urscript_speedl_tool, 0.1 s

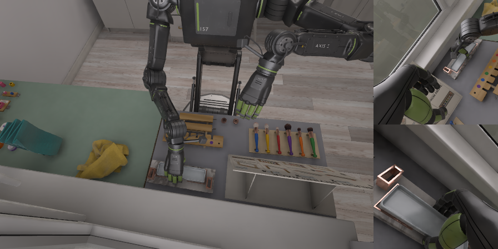R -95 837 237, -1 100 0, -16 0 -99, 55, tips 16 11 124, 21 81 125, 4 81 125, -13 81 122, -28 76 109. L 153 580 385, 0 100 0, 57 0 82, 38, tips 15 -20 125, 21 -73 125, 4 -73 126, -12 -74 122, -27 -76 109. Base. Camera 871, -7 87 49, 100 8 0

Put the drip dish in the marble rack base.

speedl(in_tool([0.000, 0.000, 0.000, 0.00, 0.00, 0.00]), a=5) # right
rq_move(82) # right
set_thumb([-0.005, -0.010, 0.000]) # right
set_index([0.000, 0.013, 0.000]) # right
set_middle([0.000, 0.009, 0.000]) # right
set_ring([0.000, 0.000, 0.000]) # right
set_little([0.000, 0.036, 0.000]) # right
speedl(in_tool([0.000, 0.000, 0.000, 0.00, 0.00, 0.00]), a=5) # left
rq_move(155) # left
set_thumb([0.000, 0.000, 0.000]) # left
set_index([0.000, 0.000, 0.000]) # left
set_middle([0.000, 0.000, 0.000]) # left
set_ring([0.000, 0.000, 0.000]) # left
set_little([0.000, 0.000, 0.000]) # left
set_base([0.000, 0.000, 0.00])
